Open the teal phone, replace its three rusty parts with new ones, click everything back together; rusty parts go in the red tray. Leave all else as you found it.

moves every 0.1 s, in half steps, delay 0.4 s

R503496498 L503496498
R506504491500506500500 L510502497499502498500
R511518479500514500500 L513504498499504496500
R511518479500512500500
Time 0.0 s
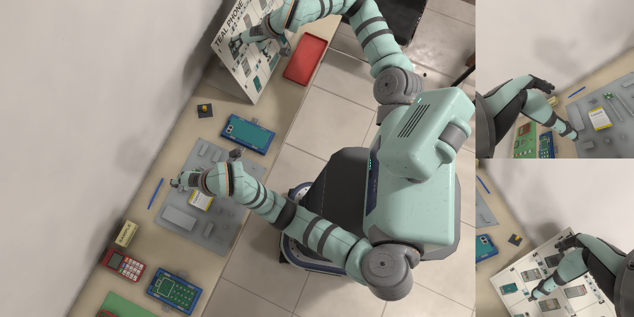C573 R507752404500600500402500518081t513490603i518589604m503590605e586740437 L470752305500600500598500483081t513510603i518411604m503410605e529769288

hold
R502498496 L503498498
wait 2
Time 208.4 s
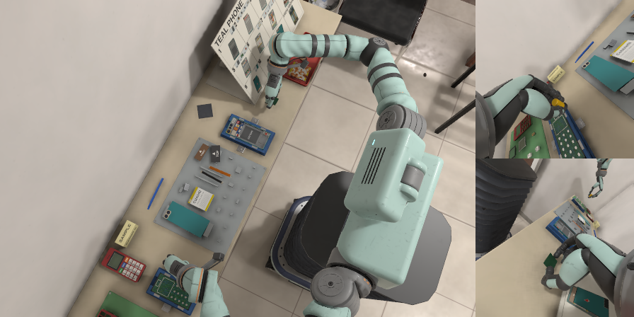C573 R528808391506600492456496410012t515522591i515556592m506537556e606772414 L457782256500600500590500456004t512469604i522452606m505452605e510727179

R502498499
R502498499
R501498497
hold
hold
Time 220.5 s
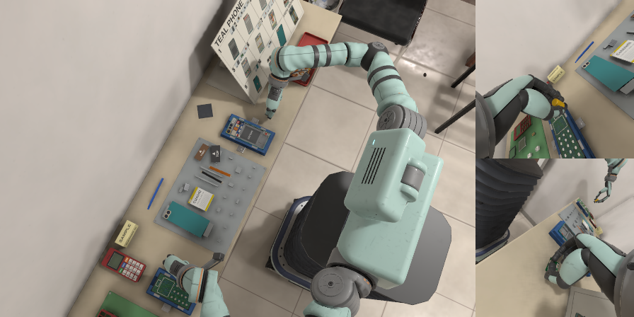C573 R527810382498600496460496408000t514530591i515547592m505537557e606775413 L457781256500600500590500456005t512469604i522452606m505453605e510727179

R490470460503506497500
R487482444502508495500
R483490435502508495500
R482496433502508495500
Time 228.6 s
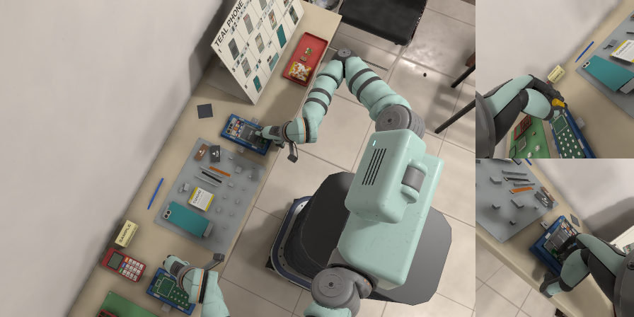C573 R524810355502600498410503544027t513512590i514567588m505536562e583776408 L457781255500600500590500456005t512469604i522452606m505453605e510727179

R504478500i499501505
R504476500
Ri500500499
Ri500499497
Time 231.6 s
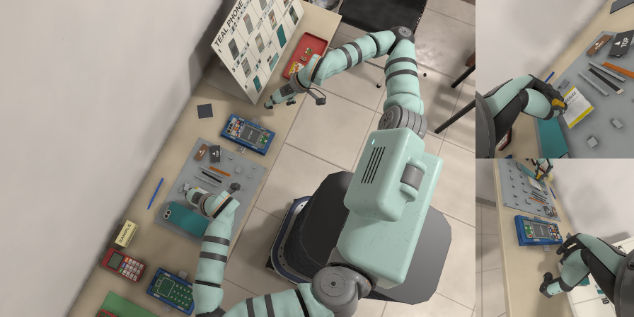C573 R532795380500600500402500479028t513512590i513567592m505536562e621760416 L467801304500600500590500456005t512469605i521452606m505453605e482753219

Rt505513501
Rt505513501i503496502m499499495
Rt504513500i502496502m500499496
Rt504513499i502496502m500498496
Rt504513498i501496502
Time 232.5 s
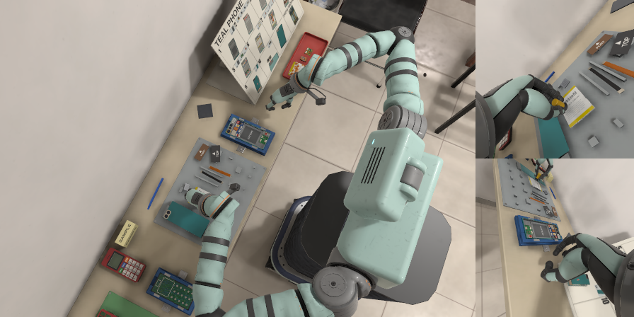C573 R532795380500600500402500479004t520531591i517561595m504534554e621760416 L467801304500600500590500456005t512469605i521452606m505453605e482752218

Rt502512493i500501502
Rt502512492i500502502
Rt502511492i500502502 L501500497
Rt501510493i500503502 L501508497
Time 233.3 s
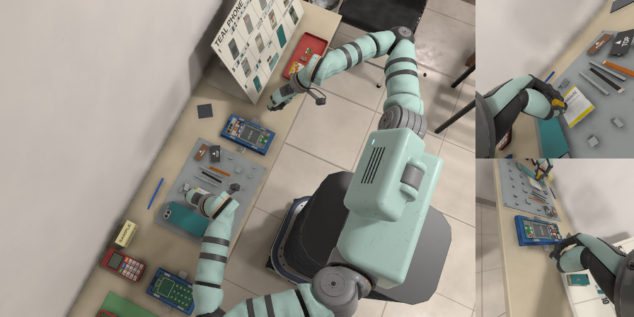C573 R532795380500600500402500479000t526560578i517559600m504533553e621760416 L467801304500600500590500456005t512469605i521452606m505453605e482753218

Rt499502499i500502501 L502508499t501487496m500505497
Lt502486495m500506497
Ri500501501 Lt502484494i497510496
Rt500501500i501502501 Lt503483493m500507497
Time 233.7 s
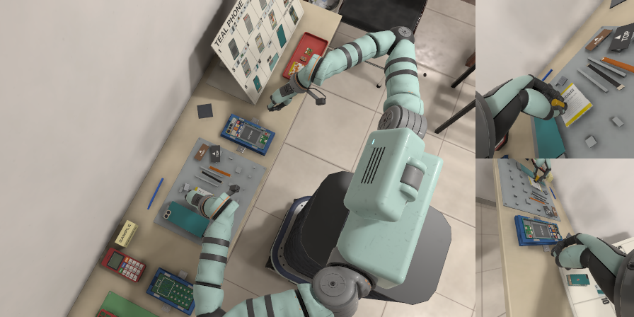C573 R532795380500600500402500479000t527567574i517563602m504533553e621760416 L467804304500600500590500456004t512470605i521452606m505453605e482755218

hold
Ri501502501
L502498499
Ri500502501 L502488499
L502484499
Ri500502501 L504480498t502489497i498508497m500504498
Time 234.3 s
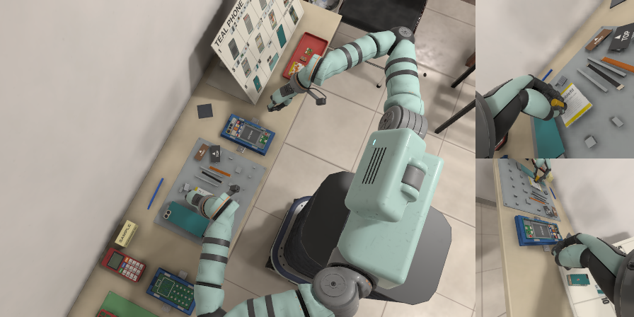C573 R532795380500600500402500479000t527568575i517567604m504533553e620760416 L467804304500600500590500456004t511469604i521452606m505453604e482755218

Ri500502501 L503474497
Ri500502501 L501472497
Ri500503501 L502480499t502488496i497507497
Ri501503500
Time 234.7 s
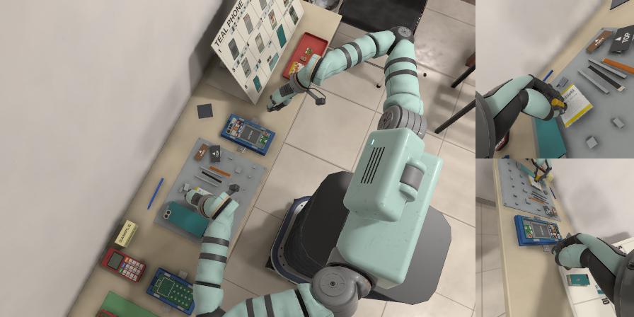C573 R531795380500600500402500479000t527568575i517570605m504533553e621760416 L467803304500600500590500456004t512469604i521452606m505453605e482754218

Ri501504500
Ri501504500
hold
R499498498i500502500 L504496500
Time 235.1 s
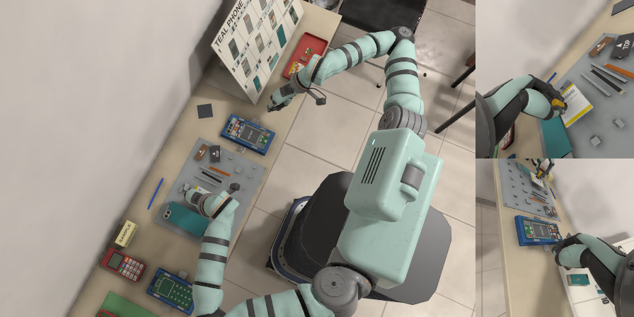C573 R532795380500600500402500479000t527568575i517574606m504533553e621760416 L467798304500600500590500456005t512470605i521452606m505453605e482751218

R495500498500490500500i500502500 L517492518499500498500
R490502498500480500500i500502500 L535490541
R484504499500472500500i500502500 L548492561497500497500
R480504500500466500500i500503500 L559494574496500495500i498509497m500505497
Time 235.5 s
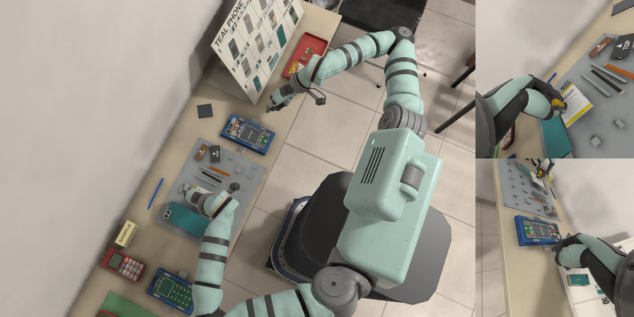C573 R532795380500600500402500479000t527568575i517580606m504533553e621760416 L467798304500600500590500456005t512469605i521451606m505453605e482751218

R480504500500464500500i500503500 L564496576496500495500
R481504498500464500500i501504499 L567496577t502486495i498510497m499506497
R480504496500464500500i501504499 L564496576498500496500t502484494i497510496m499507497
R480504496501464502500 L564496576497502495500i497510496
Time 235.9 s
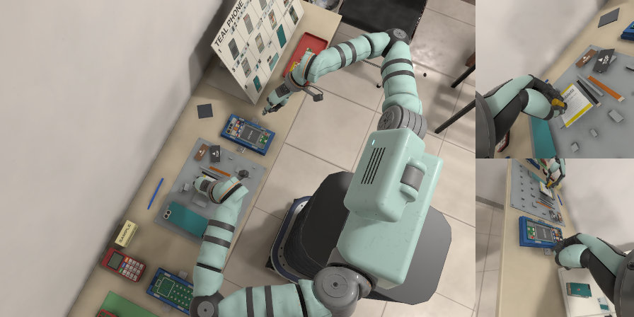C573 R528796380500600500407500463000t527568575i517583606m504533553e618763416 L475797314502600498590497456005t512469605i521451606m505453605e480751228

R479504497501464502500 L564496576497502495500t503484494i497510496
R479504497500464500500 L564496576498500496500
R479504498502466499500e454520491 L563496574498500496500
R481504498502466499500 L559498570498500496500
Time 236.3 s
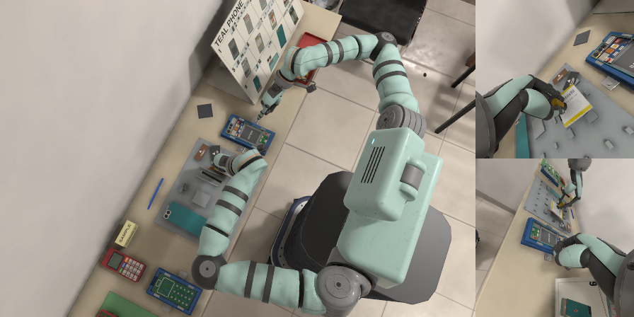C573 R524798380500600500421500438000t527567575i518588605m504533553e610767416 L489797332505600495590493456004t511469604i521452606m504453605e480749251

R485504496500470500500 L548502555498500496500
R487502495501478502500 L535506537
R494498496501488502500 L518504516
R498496496 L505500502502502499500
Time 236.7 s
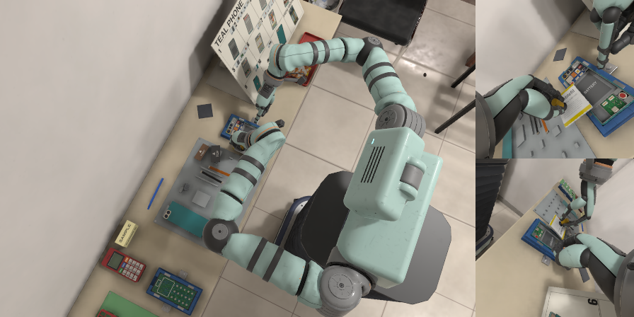C573 R519799380500600500441500419000t527568575i518589604m504533553e601771415 L504797349508599492589489456003t511469604i522452605m504453605e487747272

hold
hold
hold
hold
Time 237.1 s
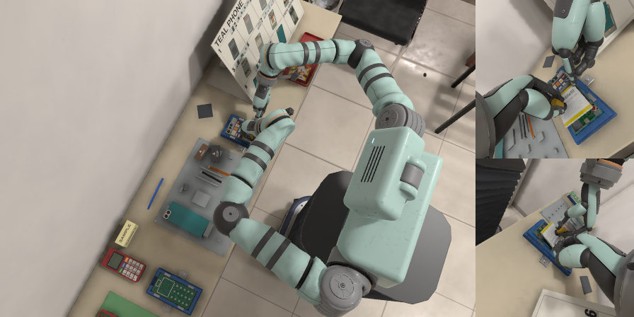C573 R516800380500600500453500412000t527568575i518589604m504533553e595772413 L510799356510599491589487456003t511469604i522452605m504453605e494747282

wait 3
L501498497504496498500
L501500497506492499500
R501496497 L501502497
L501502497
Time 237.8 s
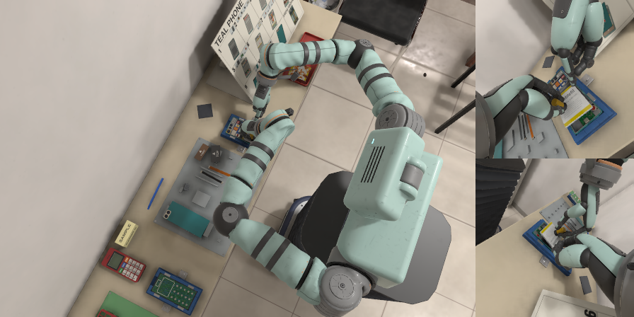C573 R516800380500600500453500412000t527568575i518589604m504533553e595772413 L510799356510599491589487456003t511469604i522452605m504453605e493748282

L502500499
hold
L501498497502500499500
L501500497504498498500
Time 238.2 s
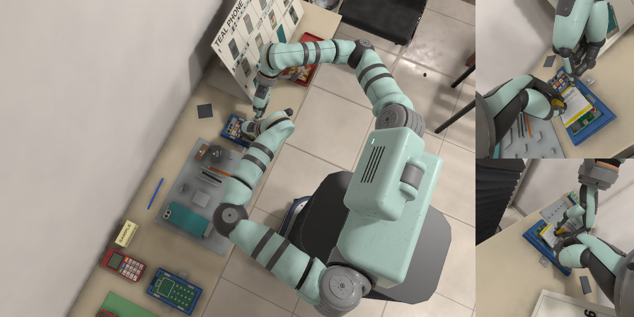C573 R516800380500600500453500412000t527568575i518589604m504533553e595772413 L510800356510599494590488458003t511469604i522452605m504453605e493748281

L498502496505498497500t503487495m501505498
L497502495507500497500t503489496i497508497m501504498
L498502496507500497500
L501502497505500497500
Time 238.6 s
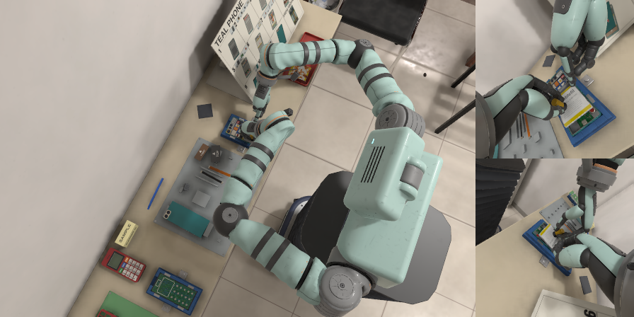C573 R516800380500600500453500412000t527568575i518589604m504533553e595772413 L510800356511599495590488458003t511469604i522452605m504453605e493749281

L500500496
hold
hold
hold
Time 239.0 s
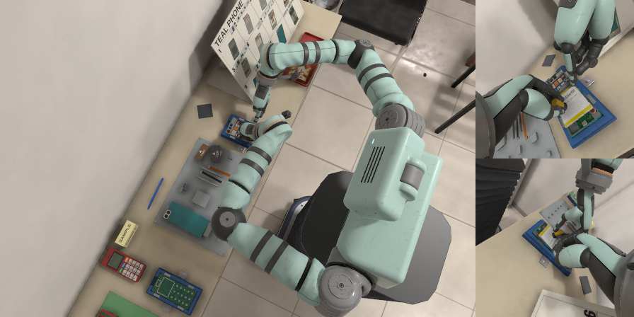C573 R516800380500600500453500412000t527568575i518589604m504533553e595772413 L509801356513599499590488459004t511469604i522452606m505453605e492751279

L497496499
L494496501
L492498502
L492498502
L494496501
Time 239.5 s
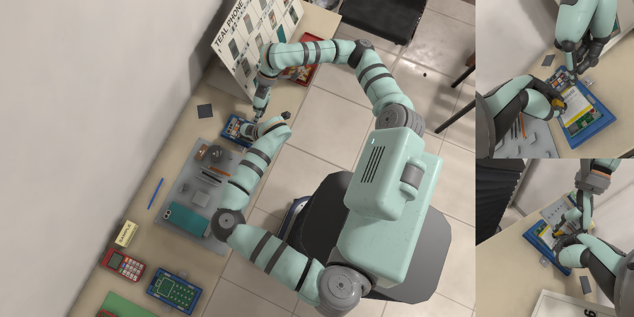C573 R516800380500600500453500412000t527568575i518589604m504533553e595772413 L509802356514599500590488458004t512469604i521452606m505453605e492751278

L494496501501500502500
L497498499503500507500
L505498496507500510500
L506500495509498514500
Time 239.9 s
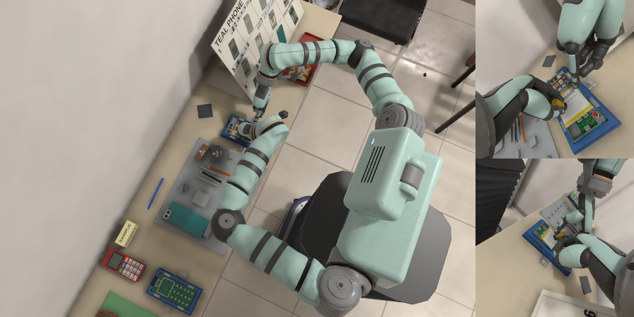C573 R516800380500600500453500412000t527568575i518589604m504533553e595772413 L507802357514599500590488458004t511469604i521452606m505453605e492752278

L505500496507498515500
L504498498504500509500
hold
hold
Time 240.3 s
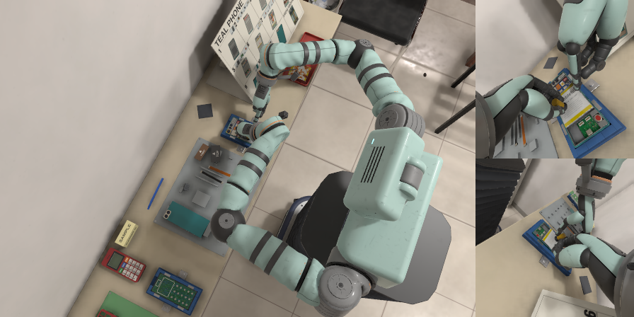C573 R516800380500600500453500412000t527568575i518589604m504533553e595772413 L506802357509600503591493458004t512469604i521452606m505453605e492752278

R495504485t500501501
R487512473500498500500
R486516469502496499500
R487516473502496499500
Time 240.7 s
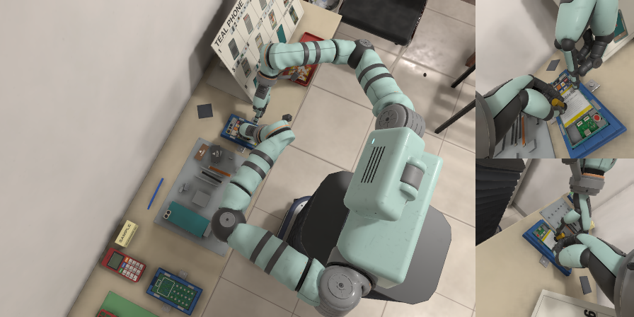C573 R516800380500600500453500412000t527568575i518589604m504533553e595772413 L507803357502600506591500459004t511469604i521452606m505453605e492752279

R492514484500498500500
R499512494
R501512497
R502514499 Lt503487496m500505498
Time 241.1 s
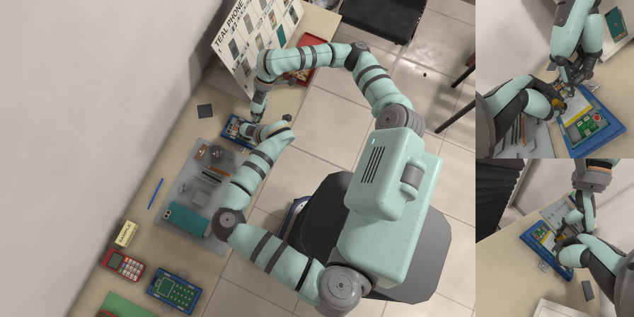C573 R514803375500600500454500411000t527568576i518589604m504533553e592774412 L507803357503600506591500459004t511469604i521452606m505453605e492752279

R502520499 L501496497t503485495i497510497m500506498
R501524497i500498501 Lt504484494i497510496m500507497
R501524497i500496501 Lt504483494i497511496
Ri500494502 Lt504484494m500508496
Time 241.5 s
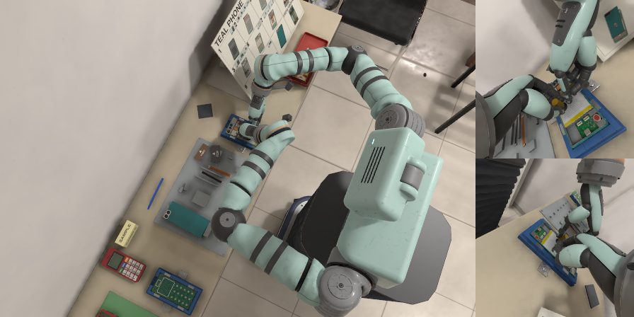C573 R513806373500600500455500411000t527568576i518590604m504533553e590776411 L507803357503600506591500459004t511469604i521452606m505453605e492752279

Ri500491503 L499496498500500500500
Ri500488504
Ri500486504 Lt503488496i497508497m499506497
Ri501485504 Lt501496499i499503499m500502499
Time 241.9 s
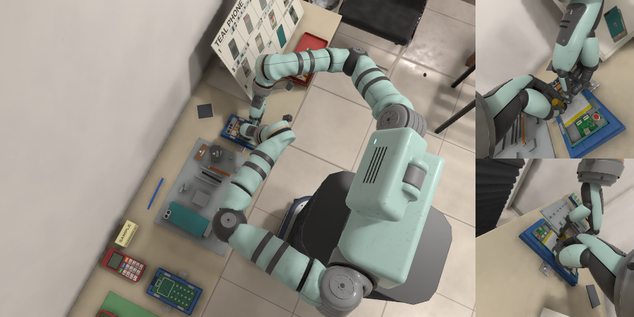C573 R513807374498600497455496411000t527568576i517592603m504533553e591778410 L507803357502600506591501459004t512469604i522452606m505452605e492752279

Ri501484504 Lt500501500i500499500m500499500
Ri501484504 Lt500501500i500499500m501498500
Lt500502500i500498500m500498500
Lt500502500i500498500m500497500
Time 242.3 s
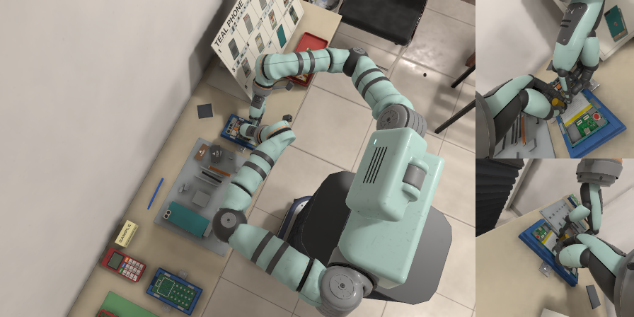C573 R513807373498600496455495411000t527568576i518590604m504533553e591778410 L507803357502600506591501459004t512469604i522452606m505452605e492752279

Ri500485504 Lt500505500i500494499m500494500
Lt501509500i498491499m500489500
Ri500484504 Li498493499m500492500
Ri500486504 Lm500497500
Ri500488503
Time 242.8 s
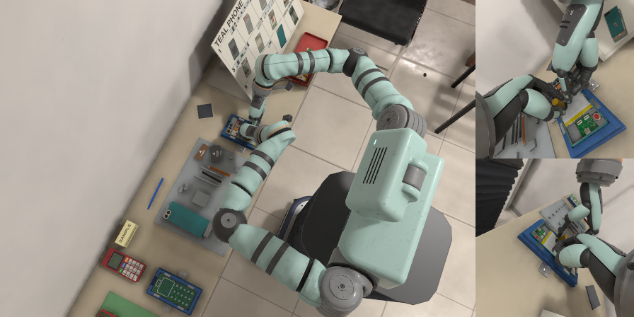C573 R513807373498600495455495411000t527568576i518589604m504533553e591778410 L507803357502600506591501459010t512472605i523449606m505449605e492752279

Ri500490503 Li499500500
hold
Ri501492502
hold
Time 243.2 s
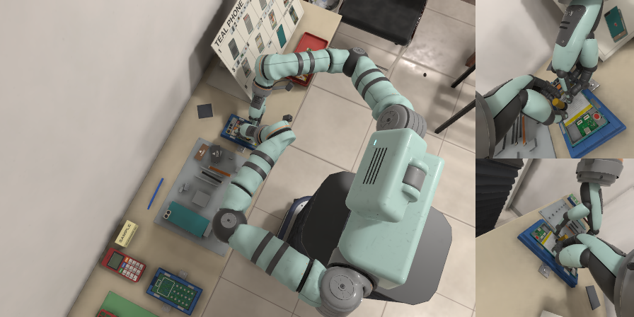C573 R513806373498600496455495411000t527568577i517588605m504533553e591778410 L507802357502600506591501459026t512480605i521441605m505441605e492752279

Ri501493502
Ri502495502
Ri502498501
Ri502499500
L497498499
hold
Ri501497501
L497500499
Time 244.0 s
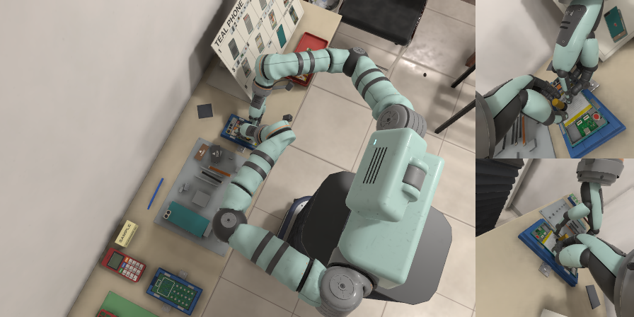C573 R513807373498600496455495411000t527568577i518591604m504533553e591778410 L507802357502600506591501459026t512480605i520441605m505441605e492752279

Ri500498501
L499498498
L499498498
Ri500495502 L497500499
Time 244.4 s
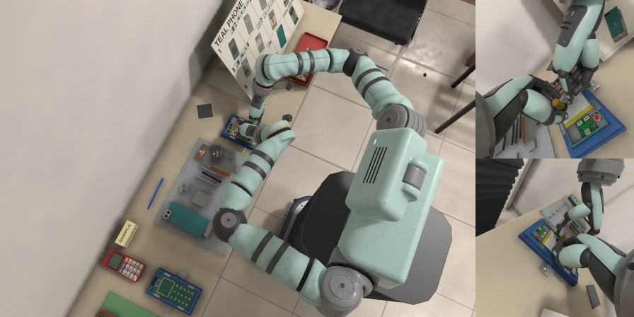C573 R513807373498600496455496411000t527568577i518591603m504533553e591778410 L507802357502600506591501459026t512480605i520441605m505441605e492752279

Ri500492503 L497502499
Ri500490503
Ri500488504
Ri501486504
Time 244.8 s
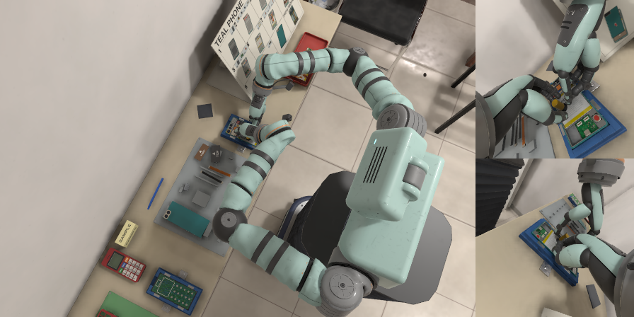C573 R513807374498600496455496411000t527568576i518592603m504533553e591778410 L507803357502600506591501459026t512480605i520441605m505441605e492752279

Ri501484504
Ri501483504 Lt500494500i500504500m500505500
Ri501482504
Ri500482504 L499498498i500504500m500505500
Ri500482504 Lt500495500i500504500m500505500
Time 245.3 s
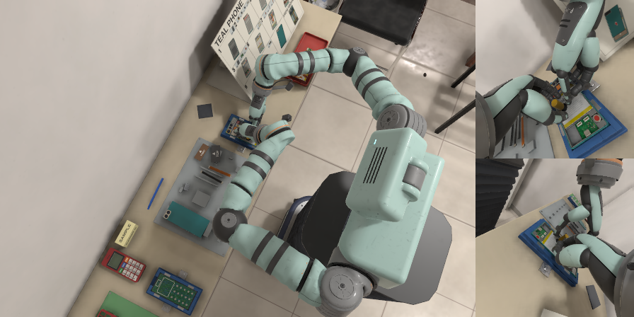C573 R513807373498600496455495411000t527568576i518591604m504533553e591778410 L506803357502600506591501459026t512480605i520441605m505441605e492753279

Ri500483504 Lt500495500i500504500m500505500
Ri500485504 Lt500495500i500504500m500505500
Lt500500499i500504500m500505500
Ri500484504 Li500504500m500505500
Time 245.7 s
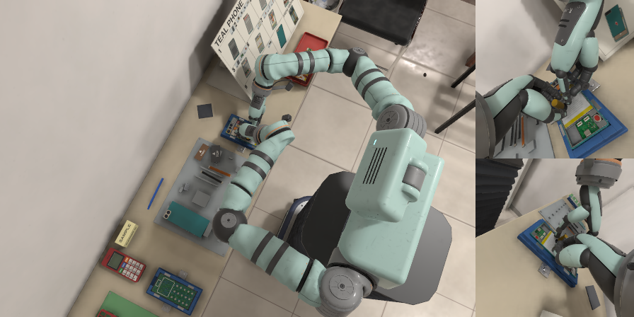C573 R513806373498600496455495411000t527568576i518589604m504533553e591778410 L506803357502600506591501459017t512475605i520445605m505446605e492753279

Ri500485504 Li500504500m500500499
Ri500486504 Lt501493499i500501500m500502499
Lt501486496i499503498m500505497
Ri500487504 Lt502484496i499504498m500506497
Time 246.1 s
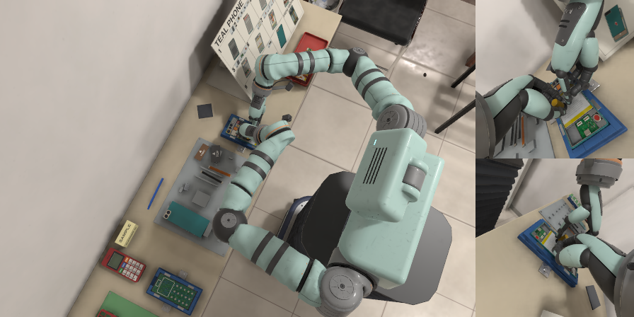C573 R513807373498600496455495411000t527568576i518589604m504533553e591778410 L507803357502600506591501459009t512472605i520449605m505451606e492752279

Lt502486496i499505498m500506497
Ri501488503 Li499506498
Ri501488503 Lt502486495m499507497
Ri501488503 Lt502484494i499507497m499508496
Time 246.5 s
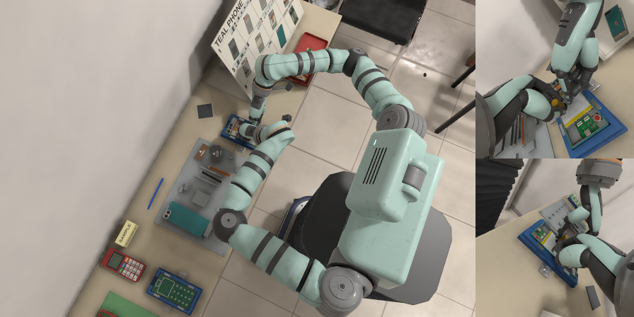C573 R513806373498600496455495411000t527568577i517588604m504533553e591778410 L507803357502600506591501459006t512470604i520450605m505452605e492753279

Ri501487503 Lt502482493i498508497
Lm500508496
Ri501486504 L499494498t503482493
Ri501485504 L501490497
L504486498
Ri500483504 L507480497
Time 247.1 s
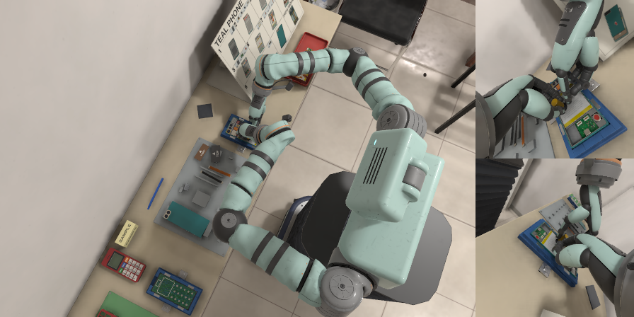C573 R513806373498600496455495411000t527568576i518590604m504533553e591778410 L507803357502600506591500459005t512470604i520451605m505453605e492753279

Ri499483504 L509474496i498510496m499510495
Ri498483504 L508478494
Ri498484504
Lt501486495m500506498
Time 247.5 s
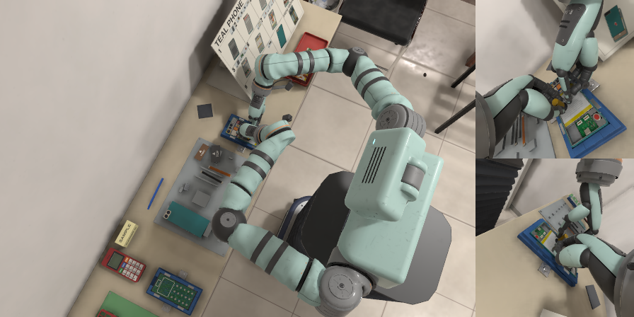C573 R513807373498600495455495411000t527568576i519590604m504533553e591778410 L507803357502600506591500459006t512469604i520449605m505452606e492752279

Lt501489496i499509497m501504498
Ri500485504 Lt500489496
Ri501486504
R502518504t499500499i502494502 L497496499
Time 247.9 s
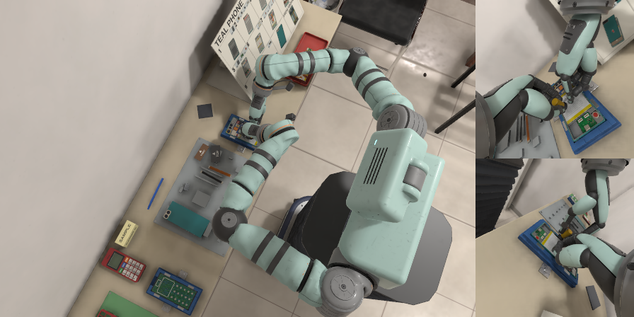C573 R513806373498600496455495411000t527568576i517589604m504533553e591778410 L509799356502600506591501459004t513469604i519449605m504454605e492750279

R503494505i503496502 L494488492
R505466506i502498501 L493478485
R509446514 L494472483
R514444516 L499474483t500487496m499505498
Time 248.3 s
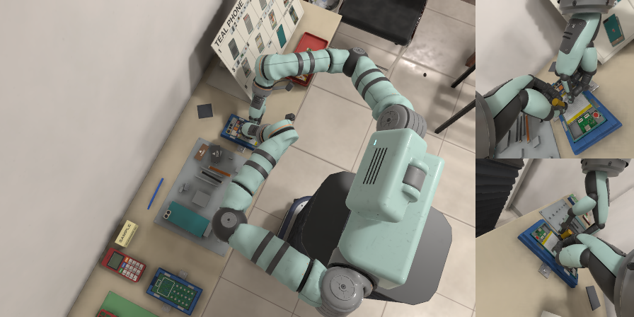C573 R513806373498600496455495411000t527568577i517588604m504533553e591778410 L508799356502600506591501459005t513469604i520450605m506454605e492750279

R510464508 L500484487t500487495
Lt501486495m499506498
L499498498
Li498509497m500506497
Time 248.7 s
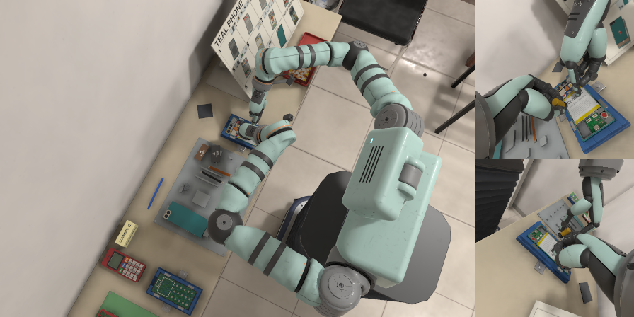C573 R514799376500600499455500411000t526567577i519587605m504533553e591773412 L506795354502600506591500459005t513469604i520450605m506454605e490747277

R501498497 Lt501489496m500505497
hold
L505498496
R503498497
